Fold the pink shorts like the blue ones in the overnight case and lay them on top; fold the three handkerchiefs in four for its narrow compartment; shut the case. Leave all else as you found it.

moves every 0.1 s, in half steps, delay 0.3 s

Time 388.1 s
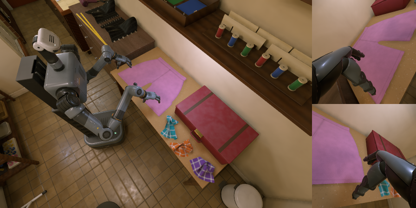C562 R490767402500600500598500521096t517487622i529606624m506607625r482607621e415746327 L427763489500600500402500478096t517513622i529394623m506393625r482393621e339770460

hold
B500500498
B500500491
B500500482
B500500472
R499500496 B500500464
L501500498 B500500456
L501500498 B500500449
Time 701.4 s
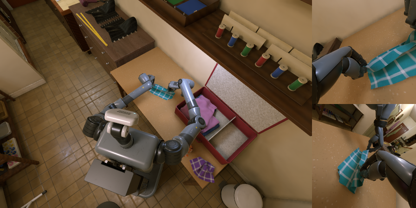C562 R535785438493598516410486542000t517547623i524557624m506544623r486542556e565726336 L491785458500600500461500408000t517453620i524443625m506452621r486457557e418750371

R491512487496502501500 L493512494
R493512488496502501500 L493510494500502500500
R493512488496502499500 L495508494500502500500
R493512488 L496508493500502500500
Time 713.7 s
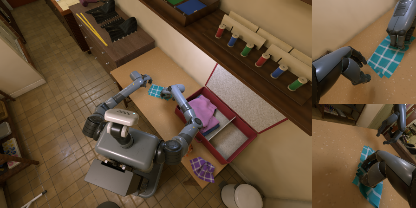C562 R523800430500600501413500549021t518531621i526573624m506566623r487540560e562731336 L482780454501600500431501428035t517479624i526428624m506428624r487459567e403748372

Ri500498500r500500502
Rr500500503
Rt500495501i500501501m500502501r500499503
Rt499486502i501509502m500513502r500499504
Rt499476501i502519501m500523501r500499505
Rt500476500i502521500m500525500
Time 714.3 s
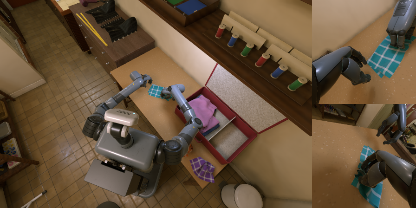C562 R523800430500600501413500549022t517529623i526571624m506564624r487541560e562731336 L482780454501600500431501428035t517479624i526428624m506428624r487459567e403748372

Rt500480498i502519498m500519498 L499502502
Rt500486498i501513498m500513498r500500501
Rt500491498m500509499 L498500499
Rt500494499m500506500
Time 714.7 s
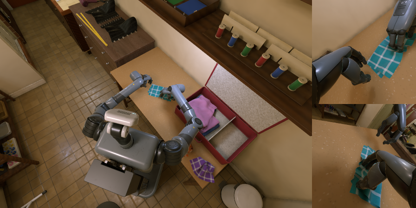C562 R523800429501600501413500549060t517508624i527586626m506585625r487540566e562731336 L482780453500600500431501428035t517479624i526428624m506428624r487459567e403748372

Rt500498500i500501500 L500500500
R498502499t500504501i500499500m500501500
Rt500512502i499494501m500495501r500500499
Rt500518502i499490502m500491501r500500497
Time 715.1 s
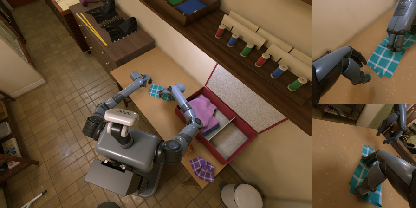C562 R523800429501600501413500549086t517495622i528598624m506596623r487540567e562731336 L482780453501600500431501428035t517479624i526428624m506428624r487459567e403748372

Rt501520501i499489502m500489501
Rt501512500m500493500r500500497
R502504499t501504500i500496500m500497500r500500497
R502502499t500501499i500496499m500497500r500500497 L502500501
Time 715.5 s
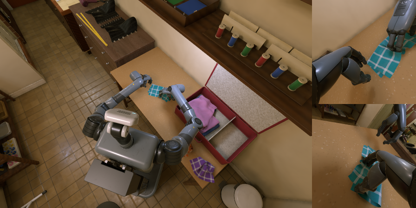C562 R523800430500600501413500549073t516504624i528593625m506593624r487540565e562731336 L482780454500600500431501428035t517479624i526428624m506428624r487459567e403748372

Rt500499499m500498500r500500497
Ri500497499m500498500r500501498
Ri500496500m500497500r500501500
Rr500501501
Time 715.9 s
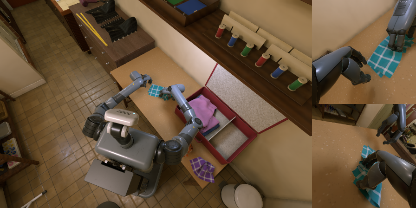C562 R523800429501600500413500549055t517514624i527587625m506586624r487540561e562731336 L482780454501600500431501428035t517479624i526428624m506428624r487459567e403748372

Rr500500502
Rr500500503
hold
R501498498t500508500i500495500m500496500 L500500500500506500500
R499490498t501520497i499489499m500490498 L498500499500514500500
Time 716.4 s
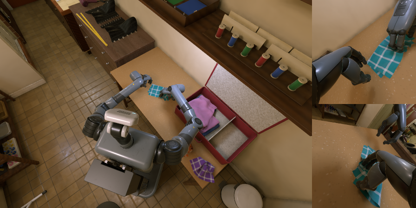C562 R523800429500600500413500549053t517513623i527583625m506582625r487541561e562731336 L482780454501600500431501428035t517479624i526428624m506428624r487459567e403748372

R499484498t502532492i499483497m500484496r500500497 L494498500500520500500
R496480499t503531490i499482496m500482495 L491498502500522500500
R496480499i499485497m500486497 L491498502498522499500
R496480499t500505500i499493500m500493500r500501497 L496498501498522501500
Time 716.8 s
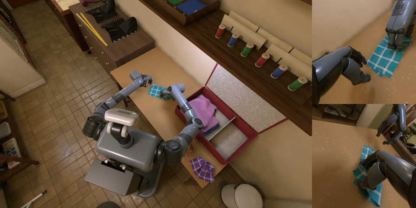C562 R523799429501600500413500549040t517521623i526578625m506578624r487541563e563731335 L482780453500600500427500431035t517479624i526428624m506428624r487459567e403747372

R499482496t497473509i501510504m500510505r500500506 L496500499499524502500
R501486488i501512503m500513505r500498507 L497500497500530500500
R502492486t498478505m500510503r500499506 L497500497501526498500
Rr500500502
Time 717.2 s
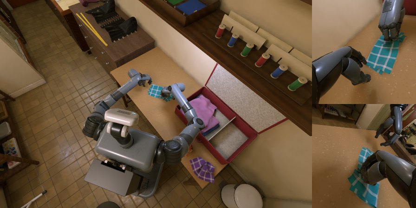C562 R523795429501600500413501549000t520549615i525560622m506559620r487541560e564729335 L480779454500600499417500445035t517479624i526428624m506428624r487459567e401745374

hold
R500500500
B506500500
B518500500
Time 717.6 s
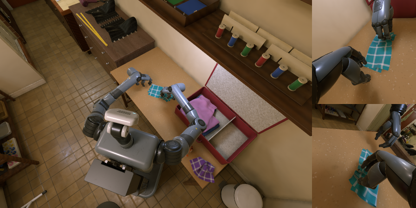C562 R523793427501600500413500549033t517523623i526572625m506572625r487540566e566729333 L480780453500600500409500459035t517479624i526428624m506428624r487459567e401743376

B528500501
B530500502
B521500502
hold
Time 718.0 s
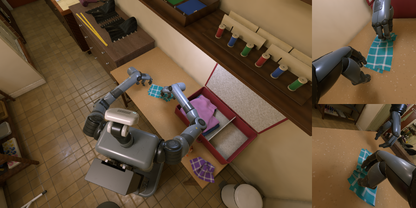C562 R524792429501600501413500549034t516522623i526572625m506572625r487540566e568729336 L481779455501600501409501459035t517479624i526428624m506428624r487459567e402743379

hold
hold
hold
hold
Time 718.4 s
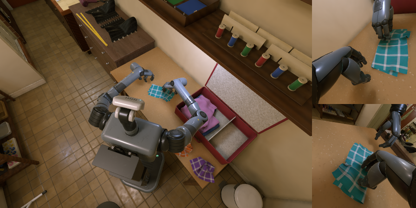C562 R527794441500600499413501549034t516522623i526572625m506572625r487540566e570729345 L485781467500600499409499459035t517479624i526428624m506428624r487459567e405743387

hold
hold
hold
hold
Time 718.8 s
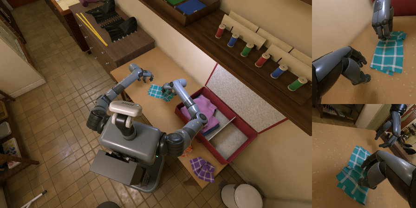C562 R526792437501600501413500549034t516522623i526572625m506572625r487540566e570729344 L483779463500600500409501459035t517479624i526428624m506428624r487459567e405743387

hold
R505502489508500502500 L505510489496490505500
R509502476518498503500 L511520476493478510500
R510498465522498504500 L514520467493476510500
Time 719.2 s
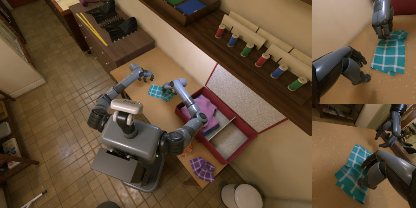C562 R526793438501600500413500549034t516522623i526572625m506572625r487540566e570729345 L484779464500600500409500459035t517479624i526428624m506428624r487459567e405743387

R509496463521498506500 L510516465493476510500
R506498464522498504500 L510518467492476512500
R505498468520498504500 L510522472492476512500
R507500469520496504500 L510522472490474512500
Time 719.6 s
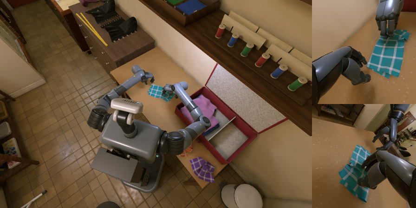C562 R528793434499599511412494548034t516522623i526572625m506572625r487540567e576731336 L486783460495600495415493448035t517479624i526428624m506428624r487459567e406745385

R510500467520496504500 L511520470493474510500
R510498467521498506500 L511520468493476510500
R507500469519498506500 L510520472493478510500
R504508480512498503500 L506518481496486507500
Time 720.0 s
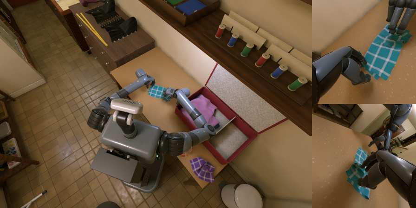C562 R529792427495596526412484544034t516522623i526572625m506572625r487540567e582733324 L487787453488598487428482433035t517479624i526428624m506428624r487459567e409748383

R502516492 L503516490
R499518498500500500500 L501516496
R499518496 L501518496
R501516496 L501516496
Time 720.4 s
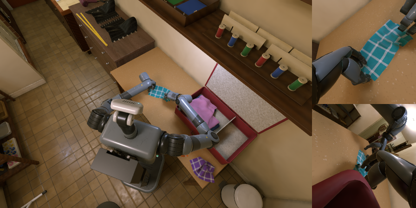C562 R531792421492592539412475540034t516522623i526572625m506572625r487540567e584735313 L489791447484597480440475424035t517479624i526428624m506428624r487459567e412750381

R501518496 L501514496
R501522496 L501514496
R501524496 L502518494
R501520498
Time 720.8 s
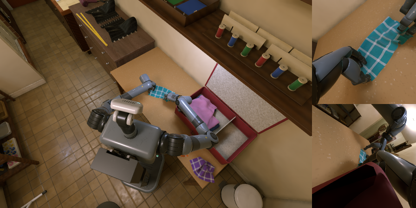C562 R531796421492592538412476540034t516522623i526572625m506572625r487540567e584736313 L490795446484597480440475424035t517479624i526428624m506428624r487459567e412751380

L499518496i500498501
Lm500499501
R498514501 Li500497502
R498512501 Li500496502
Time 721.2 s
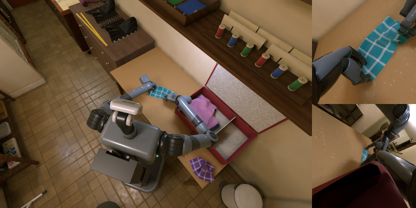C562 R531798420494594534411479541034t516522623i526572625m506572625r487540567e584735315 L490796446485597482440476423033t517479624i526430624m506429624r487459567e412752380

R498508501 L497514495i500495501m500498501
R498504501 L497510495
L499510496i500495501
R500504500 L499508496i500495501
R500504500 L499506496
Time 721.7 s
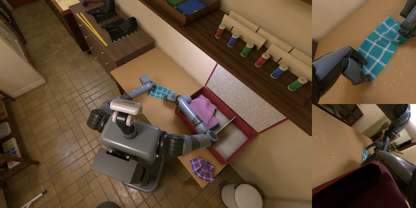C562 R531798420494594534411480541034t516522623i526572625m506572625r487540567e584736315 L490795446485597482440477423033t517479624i526430625m506429625r487459567e412752380

R500504500 Li500495501
R500502500 L501506498
L501504498
hold
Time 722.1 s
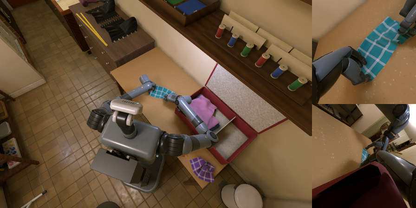C562 R531797420493593535411478541034t516522623i526572625m506572625r487540567e584736314 L490795446485597481440476423035t517479624i526428625m506427625r487459567e412752380

hold
R500498500 L502498499m500501500
R500490500 L502492499
R500484500 L502486501i500497500
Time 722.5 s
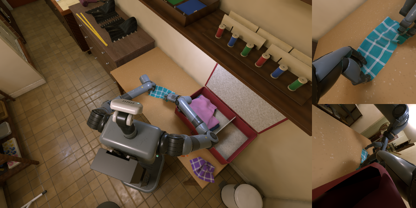C562 R531797420493593536412478541034t516522623i526572625m506572625r487540567e584736313 L490795445485597481440475424035t517479624i526428625m506427625r487459567e412752380

R500482500502500501500 L498484501i500501499
R496488501496502493500 L496490499508500494500i500503499
R495496503490506483500 L499496498517502486500
R494500500487508480500 L497500495520502483500i500502500
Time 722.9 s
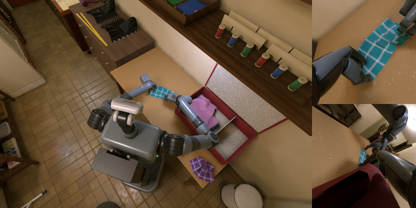C562 R531794420492592538412476540034t516522623i526572625m506572625r487540567e584735312 L490793445484597480440475424036t517479624i526424625m506428625r487459567e412752380

R493498502488508478500 L497498495520500483500
R495500503486508477500 L497500495520500483500
R495500503485508479500 L499500496522500483500
R495500503487508480500 L499500498522500483500
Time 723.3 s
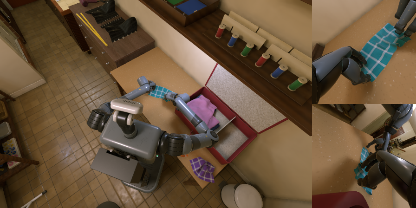C562 R531793420505595531411490545034t516521623i526572625m506572625r487540567e584734315 L490792445494599492438490422035t517479624i526427625m506428625r487459567e407754376

R495500503488508478500 L499500498520502483500
R495500503487508480500 L497500495520502483500
R496500501487508480500 L497502495519500485500
L499502498511500491500
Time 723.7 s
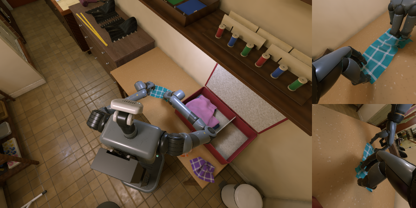C562 R530794420522595520414509551034t516521623i526572625m506572625r487540567e582735321 L490792446506599508438510422035t517479624i526428625m506428625r487459567e401758368

R500500500497500495500
hold
L500500500500500500500
hold
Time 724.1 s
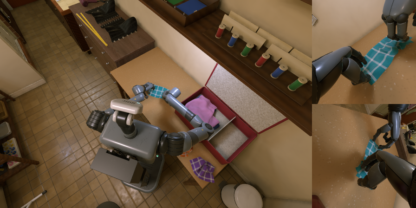C562 R530793420534593512418523553034t516521623i526572625m506572625r487540567e579734327 L489792445515597519439524424035t517479624i526428625m506428625r487459567e397761361

R498500499
R498502501
R496502501 L498500499
hold
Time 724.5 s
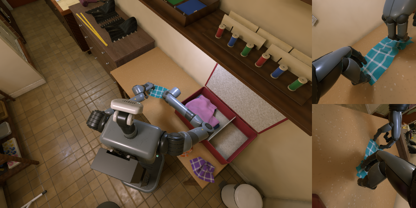C562 R530793420534593512418523553034t516521623i526572625m506572625r487540567e579734328 L490792446515597519439524424035t517479624i526428625m506428625r487459567e397761361

hold
hold
R502504499498502501500 L501506498
R504510499 L501512498502498499500
R506512500496502499500 L499512498
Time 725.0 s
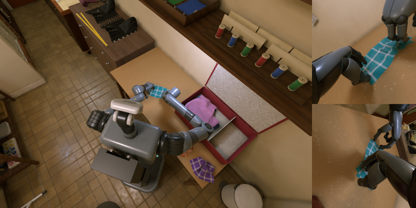C562 R529794420534593512418523553034t516521623i526572625m506572625r487540567e579735328 L489792445515597519439524424035t517479624i526428625m506428625r487459567e397761361

R506510500 L499510498
L501506498501500498500
hold
hold
